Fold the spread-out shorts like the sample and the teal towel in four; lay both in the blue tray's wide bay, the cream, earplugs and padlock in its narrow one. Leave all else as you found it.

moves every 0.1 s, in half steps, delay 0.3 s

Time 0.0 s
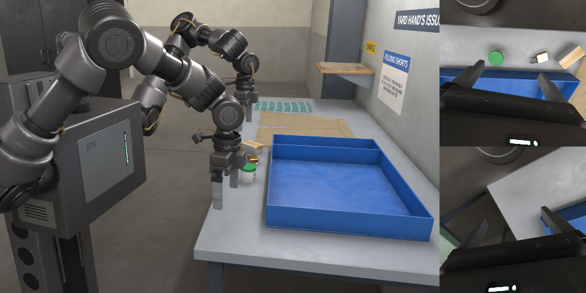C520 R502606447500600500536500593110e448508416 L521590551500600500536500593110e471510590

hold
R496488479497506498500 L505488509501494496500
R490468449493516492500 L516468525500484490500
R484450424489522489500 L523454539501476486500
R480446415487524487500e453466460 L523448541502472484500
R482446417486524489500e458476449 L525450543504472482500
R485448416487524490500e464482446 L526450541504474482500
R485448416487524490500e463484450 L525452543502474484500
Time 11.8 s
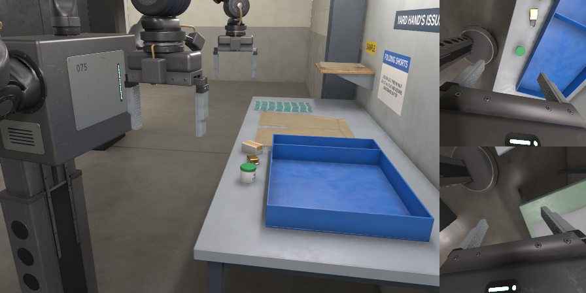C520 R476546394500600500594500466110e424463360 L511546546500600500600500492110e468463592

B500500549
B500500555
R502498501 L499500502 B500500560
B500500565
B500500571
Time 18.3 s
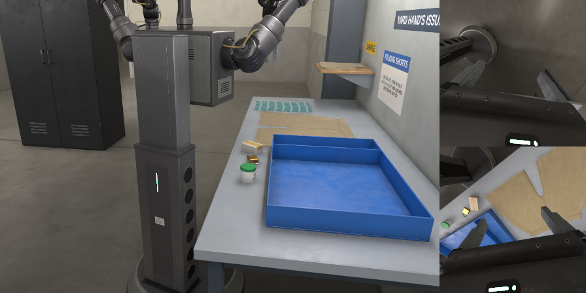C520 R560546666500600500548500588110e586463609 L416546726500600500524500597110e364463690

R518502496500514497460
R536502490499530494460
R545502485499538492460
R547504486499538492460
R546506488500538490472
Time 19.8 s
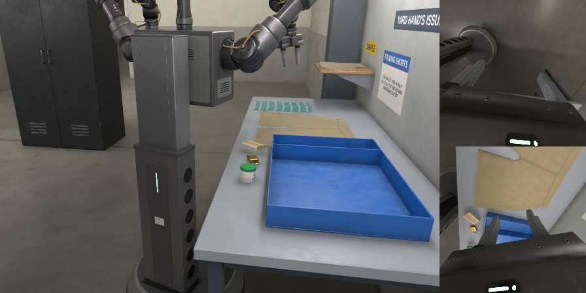C520 R586551659516599497594486530055e592467603 L416546725500600500524500597110e364463690

R546522488506536489500
R546524488507536491500
R546528488509538489500e512514497
R544530486509538489500
R544530486509536489500
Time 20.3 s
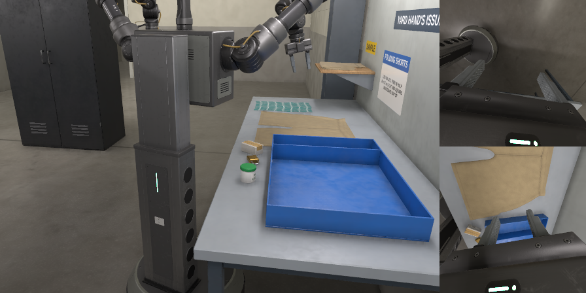C520 R598557656523597496597477497055e597472602 L416546725500600500524500597110e364463690

R544532486509536489500
R544532489509536489500
R544534489510536490500
R546536488510536490500
R546538488511536489500
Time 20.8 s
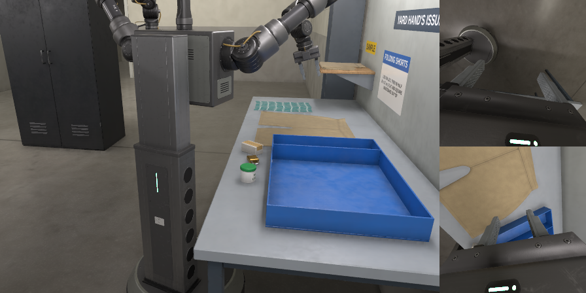C520 R609565653530595494589470465055e601477602 L416546725500600500524500597110e364463690

R544540486511536489500
R543542488511534489500
R546544488513536487500
R546546488514536488500e516528502
R544546486514534488500
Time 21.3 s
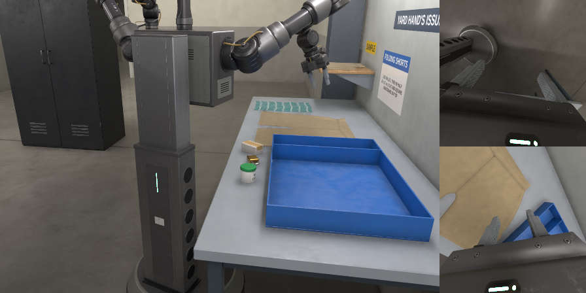C520 R620575650536593493570468436055e606484602 L416546725500600500524500597110e364463690

R544548486514534488500
R546550488514534488500
R544552489516534490500
R544552489517534488500e520550501
R544554486517534488500e522558495
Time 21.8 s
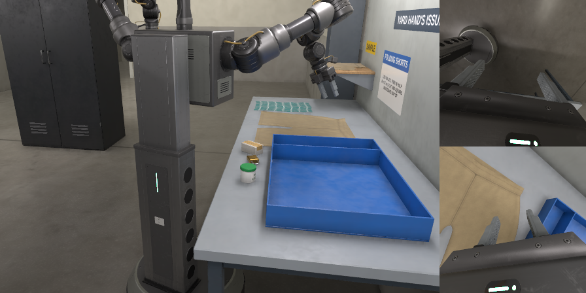C520 R632587647543590492544471415055e610493602 L416546725500600500524500597110e364463690

R544556486517532488500e520556498
R546558488517532488500e518556496
R546558488518532486500e518562496
R543562488518532486500e518566494
R544564486520532488500e517570488
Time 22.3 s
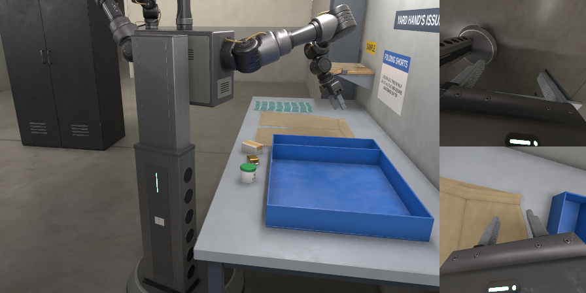C520 R644602644550586491511483402055e615506602 L416546725500600500524500597110e364463690

R546566488520532488500e513568490
R541562487519530489500e511566493
R526538493512518492500e507546495
R511514496505508497500
hold
